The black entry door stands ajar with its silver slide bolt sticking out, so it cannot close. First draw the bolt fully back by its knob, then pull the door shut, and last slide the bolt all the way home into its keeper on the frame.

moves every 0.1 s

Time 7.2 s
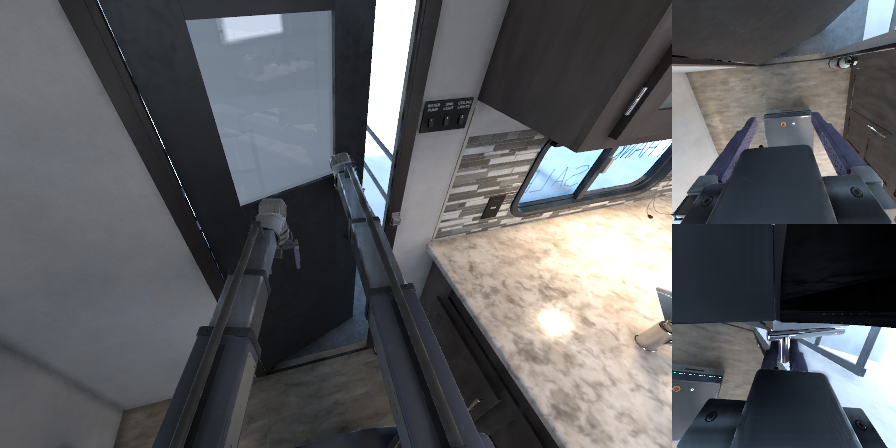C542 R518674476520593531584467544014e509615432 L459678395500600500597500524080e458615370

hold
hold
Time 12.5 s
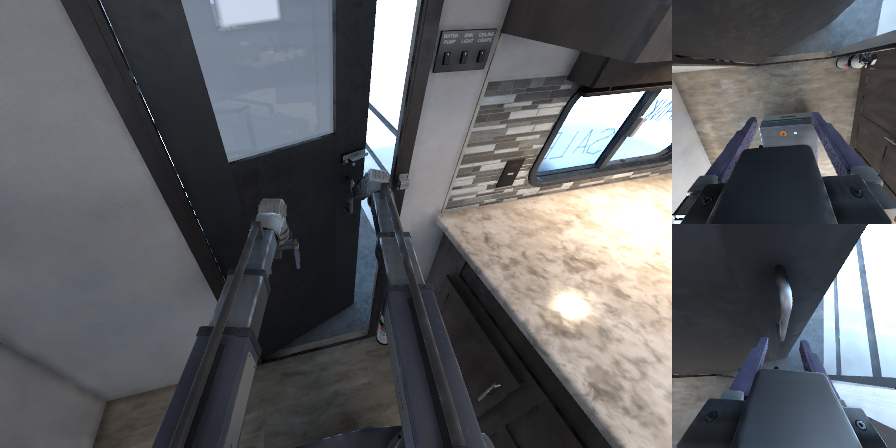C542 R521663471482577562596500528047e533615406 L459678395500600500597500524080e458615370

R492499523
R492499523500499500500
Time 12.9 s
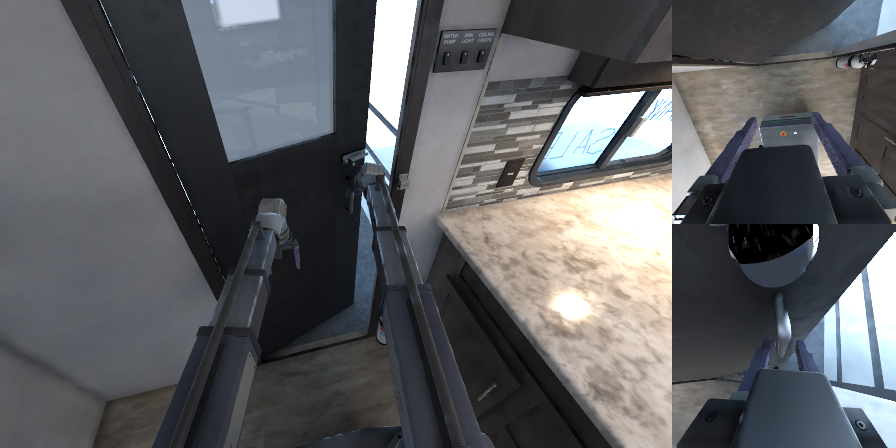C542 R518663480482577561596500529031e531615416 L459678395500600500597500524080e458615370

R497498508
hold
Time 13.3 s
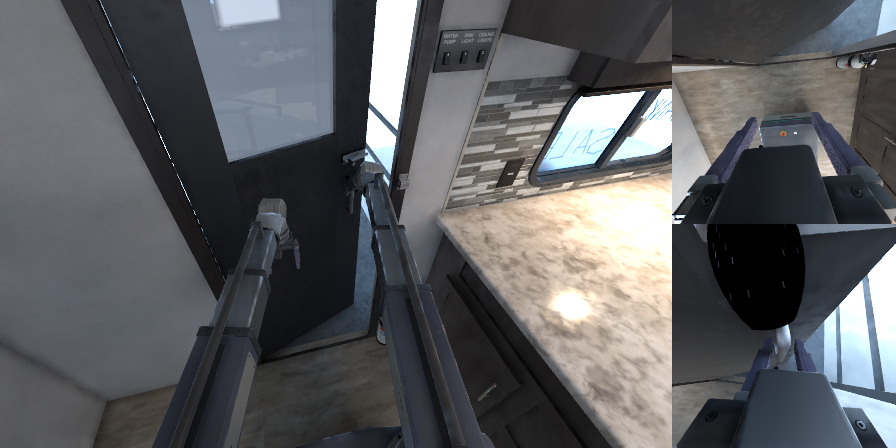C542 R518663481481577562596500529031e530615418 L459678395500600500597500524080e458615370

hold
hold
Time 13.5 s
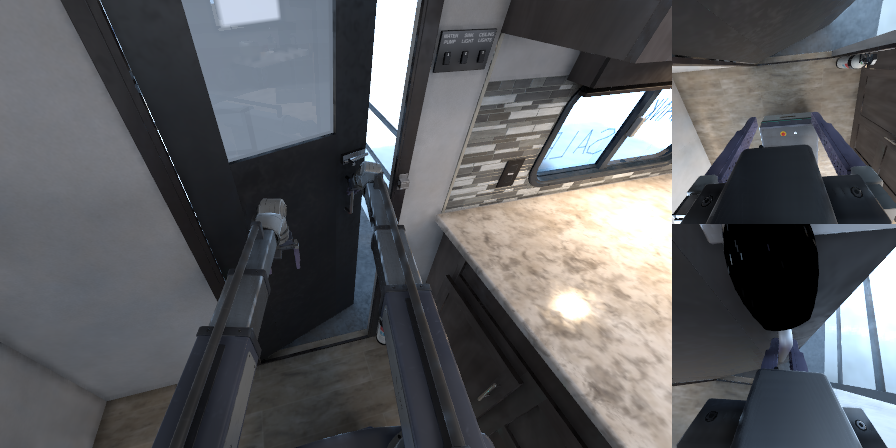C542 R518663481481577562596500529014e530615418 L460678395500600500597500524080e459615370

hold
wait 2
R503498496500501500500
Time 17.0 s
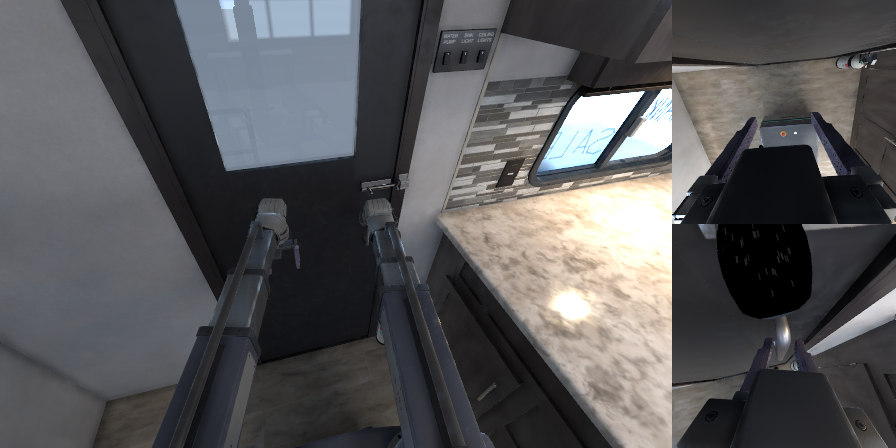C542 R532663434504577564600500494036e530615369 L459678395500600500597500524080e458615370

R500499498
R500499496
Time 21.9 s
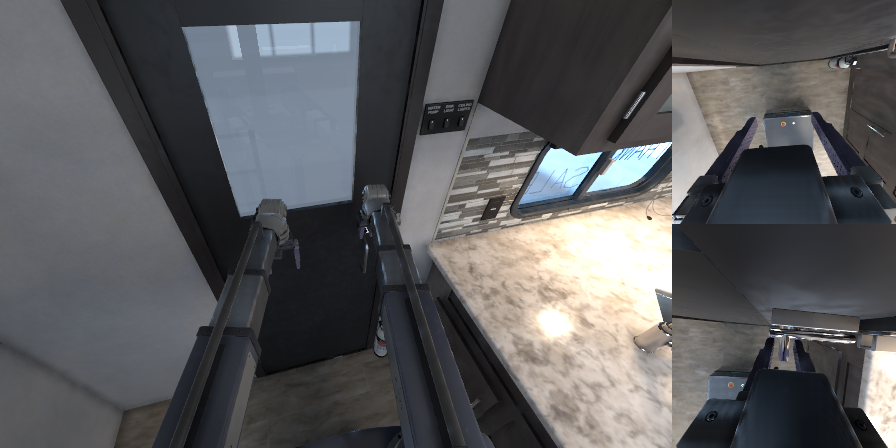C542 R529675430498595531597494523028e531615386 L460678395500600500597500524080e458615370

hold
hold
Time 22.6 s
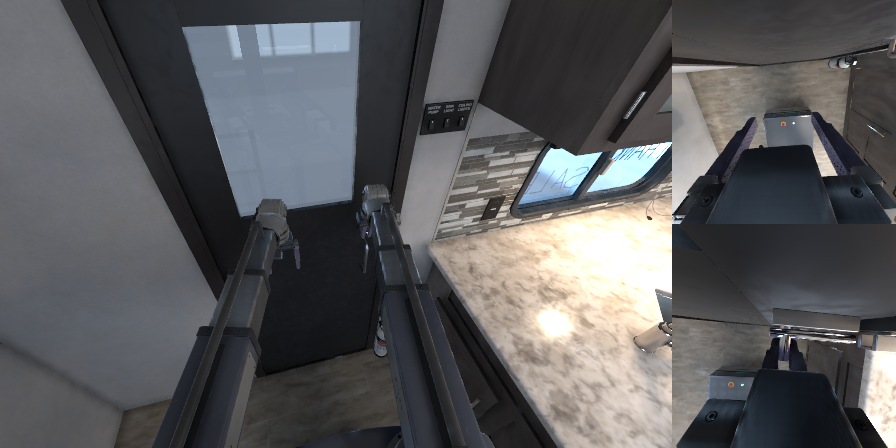C542 R529675430498595531597494523013e531615386 L460678395500600500597500524080e459615370

R514499501
R523499503
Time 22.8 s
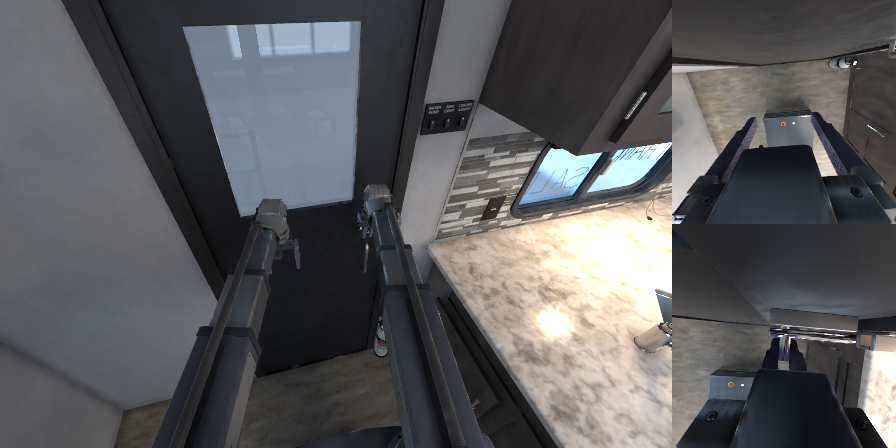C542 R530675430498595531597494523013e533615386 L460678395500600500597500524080e459615370

R528499504
R526499504 L501498499
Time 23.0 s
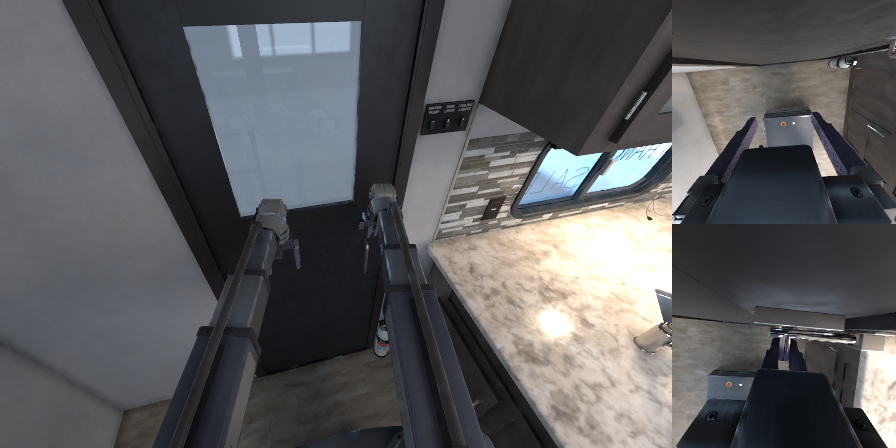C542 R535675432498595531597494524013e537615387 L460678395500600500597500524080e459615370

R522499503500500499500
R517499502
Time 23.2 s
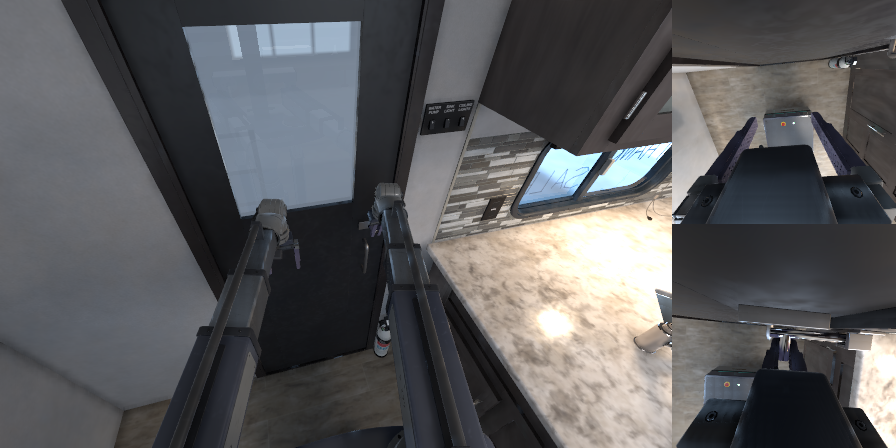C542 R538675432498595531597494524013e539615388 L460678395500600500597500524080e459615370

R514499501
R511499500
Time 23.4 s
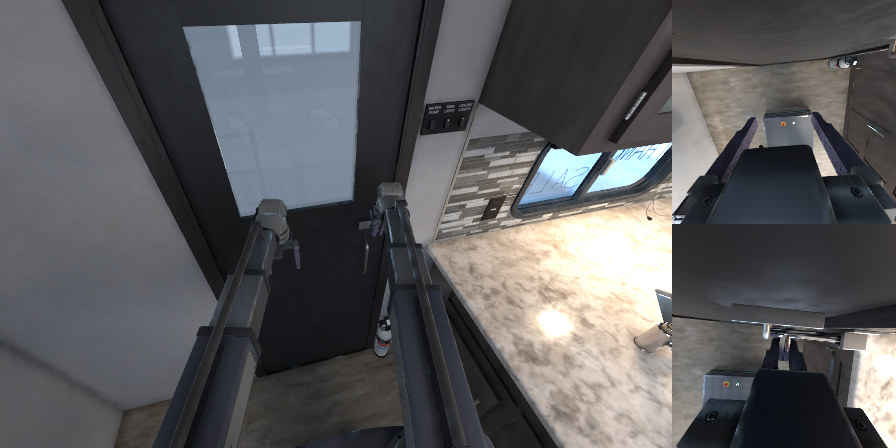C542 R540675433498595531597494524013e541615388 L460678395500600500597500524080e459615370

hold
hold
R506499498500500500514
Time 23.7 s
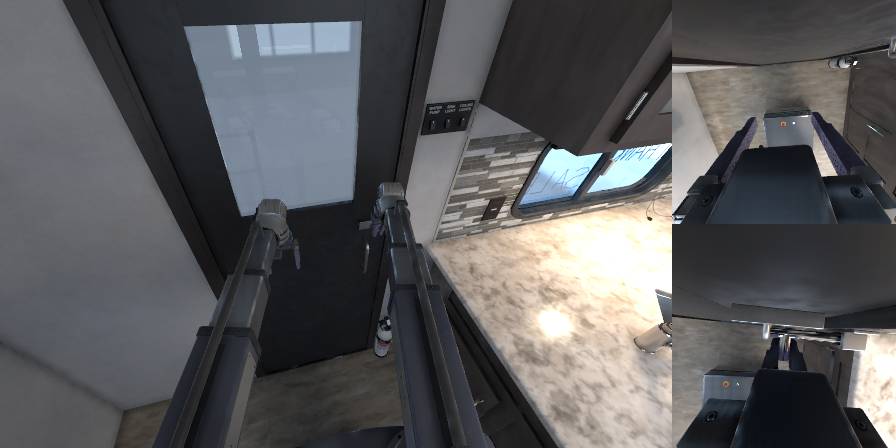C542 R540675433498595531597494524013e541615388 L460678395500600500597500524080e459615370

R502499497500500500520
R501499497
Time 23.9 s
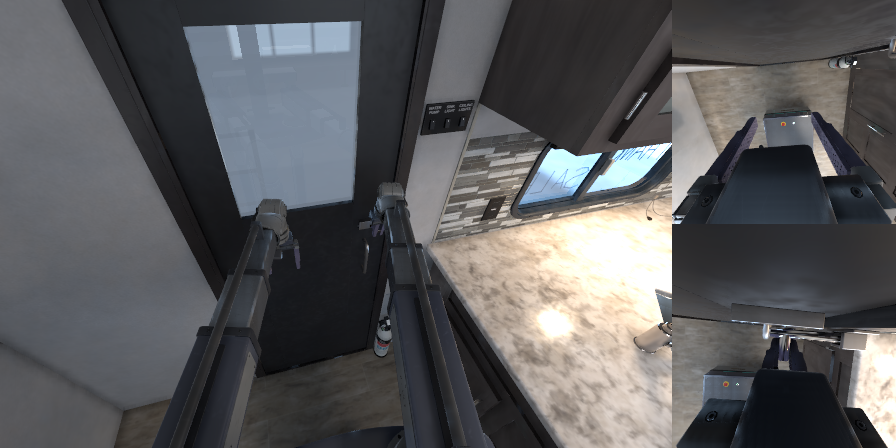C542 R540675432498595531597494524017e540615388 L460678395500600500597500524080e459615370

hold
R499499499 L499499500
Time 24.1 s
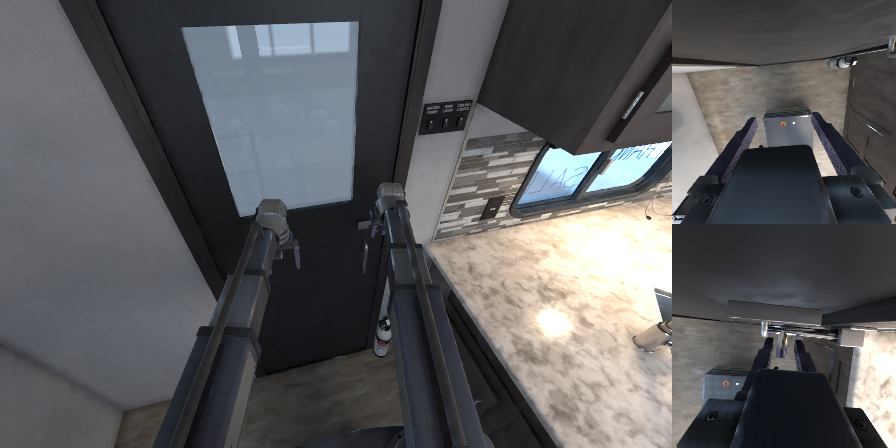C542 R539675432498595531597494524033e539615388 L459678395500600500597500524080e458615370

R499499499500500499506
R500499498
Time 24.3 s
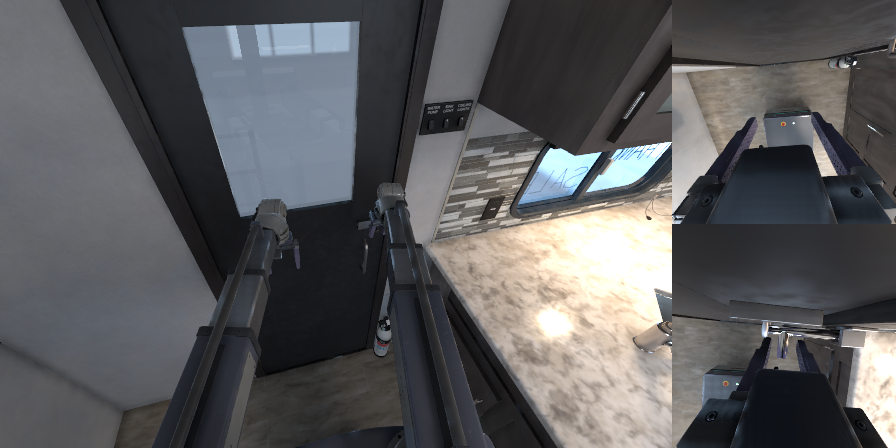C542 R539675432498595531597494524037e540615388 L459678395500600500597500524080e458615370

R500499496501500500504 L500499499
R502498488
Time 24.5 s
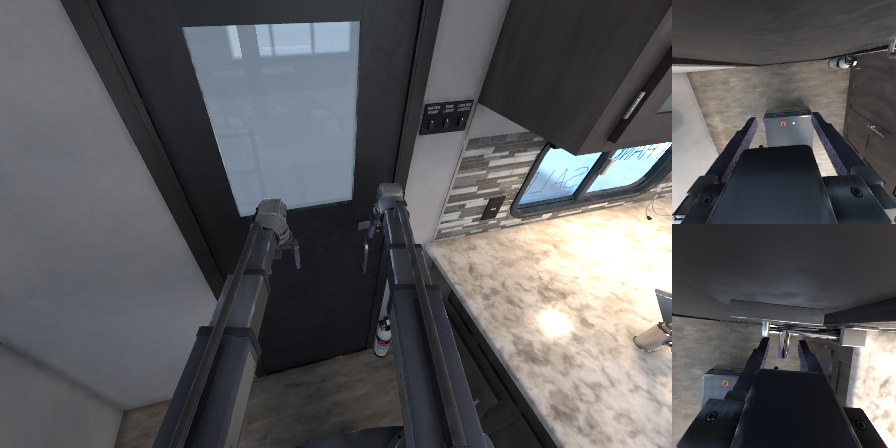C542 R539675432499595531597493524042e539615387 L459678395500600500597500524080e458615370

R504499478500500500508
R505499465
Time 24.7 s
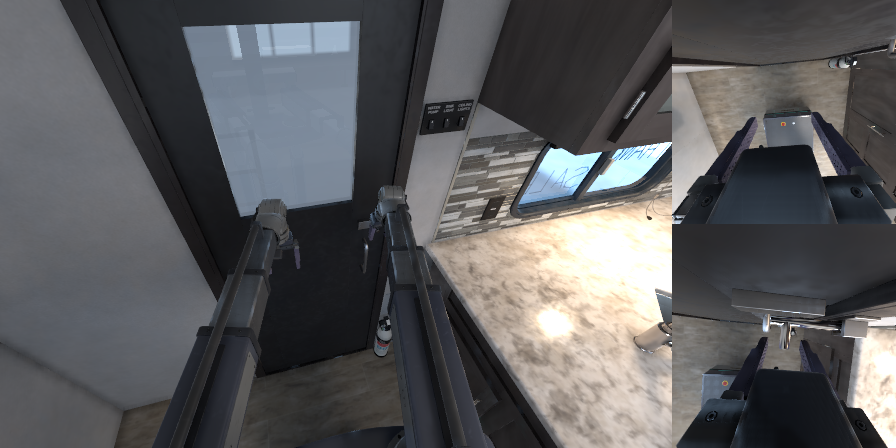C542 R540675428499595532597494524050e540615383 L460678395500600500597500524080e458615370

R505498456500500500507
R503498452
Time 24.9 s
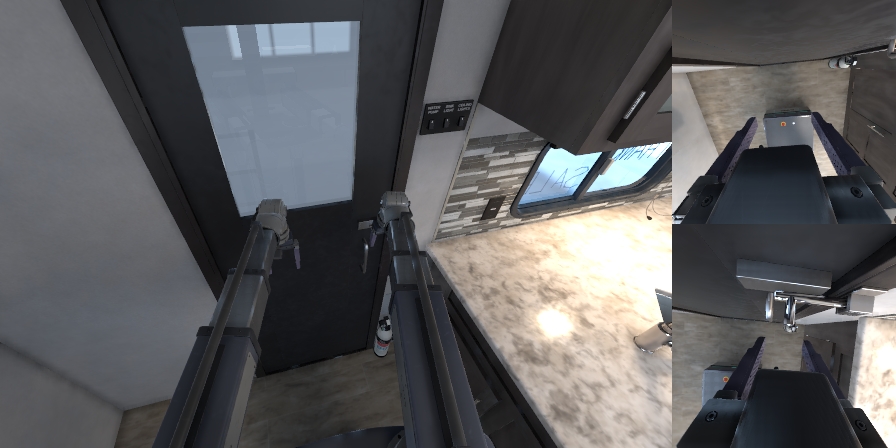C542 R541675422499595531597494524055e541615375 L460678395500600500597500524080e458615370

R501499452500500500503
R499499459
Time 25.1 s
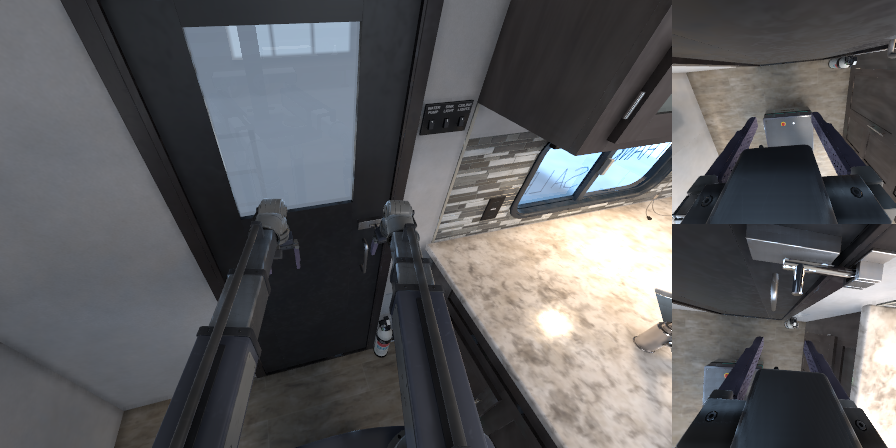C542 R541675410499595532597494524060e541615365 L460678395500600500597500524080e458615370

R498499468
R499499482
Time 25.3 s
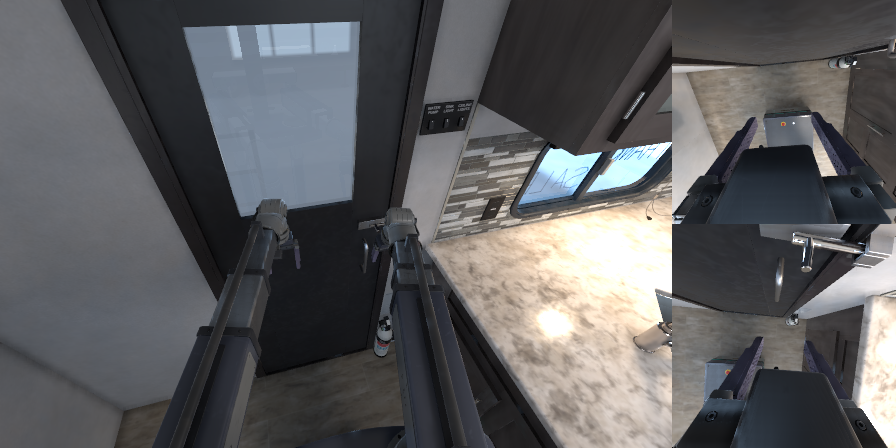C542 R541675403499595532597494524060e541615358 L460678395500600500597500524080e459615370

hold
hold
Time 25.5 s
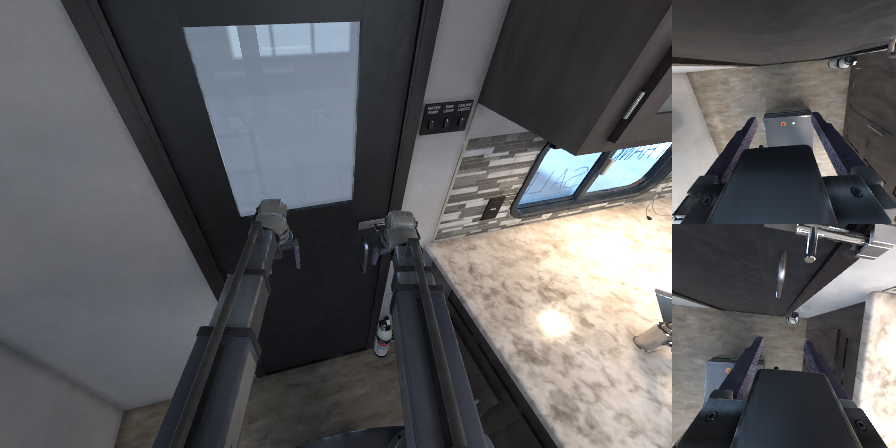C542 R541675401499595532597494524060e541615357 L460678395500600500597500524080e459615370

R499500500
hold
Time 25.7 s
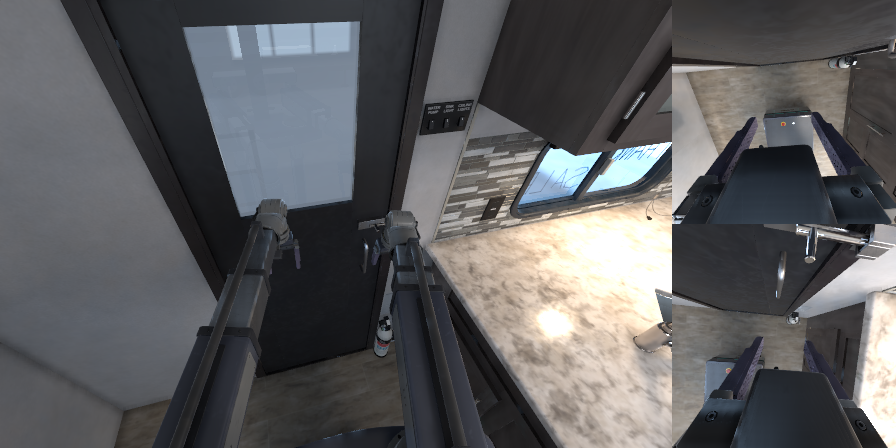C542 R541675401499595532597494524060e541615357 L460678395500600500597500524080e459615370

L499499499
hold
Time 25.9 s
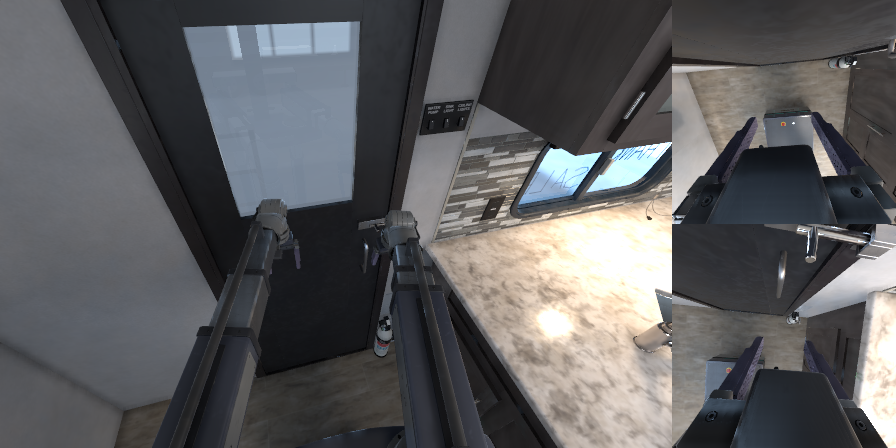C542 R541675401499595531597494524060e541615357 L460678395500600500597500524080e459615370

R500499500
hold
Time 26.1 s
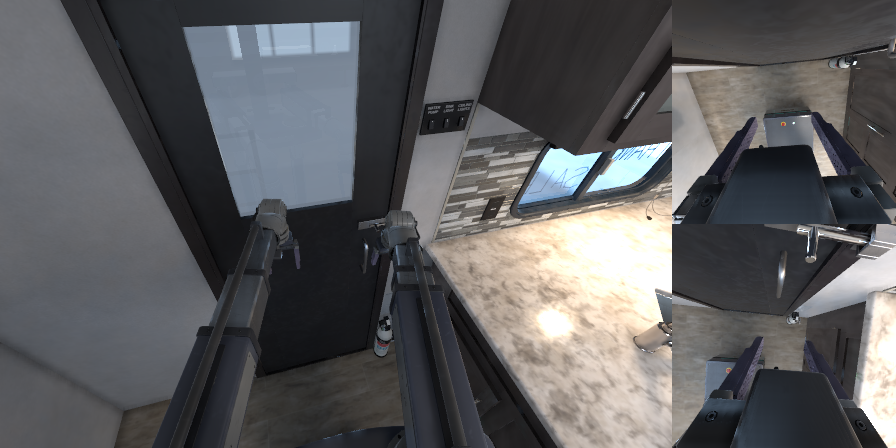C542 R541675401499595531597494524060e541615357 L460678395500600500597500524080e458615370

hold
hold
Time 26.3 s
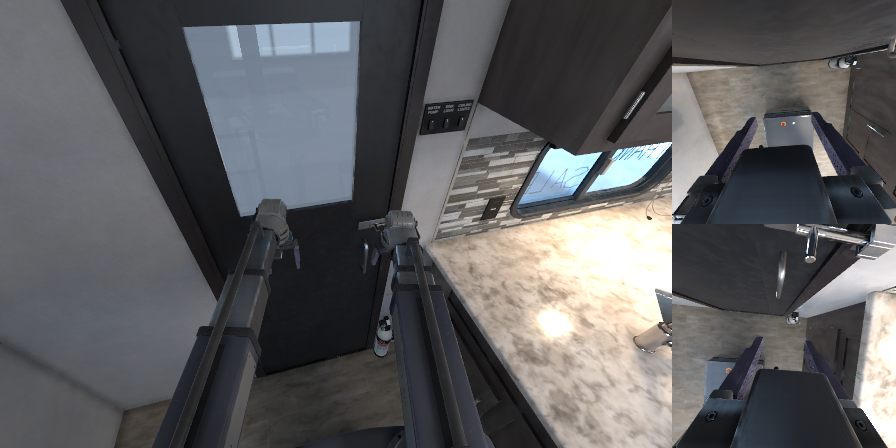C542 R541675401499595531597494524060e541615357 L459678395500600500597500524080e458615370

done
